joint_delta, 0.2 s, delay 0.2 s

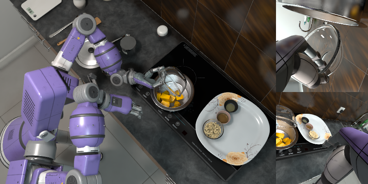R joints 157 10 -77 97 -88 103 -92, 414 75 412, 0 0 -100, 100 0 0, 96, tips 15 -12 123, 21 106 124, 4 106 125, -13 107 122. L joints -22 115 17 128 -48 -69 10, 558 314 278, 74 39 55, -63 69 35, 0, tips 15 -36 124, 22 -49 124, 4 -52 125, -12 -56 120. Torso joints 393. Camera 578 -305 1534, -10 37 -92, 100 6 -8

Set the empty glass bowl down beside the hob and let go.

R500500500501500500501500 L503498501502502501503501t506465483i497513494m501510495r501505498
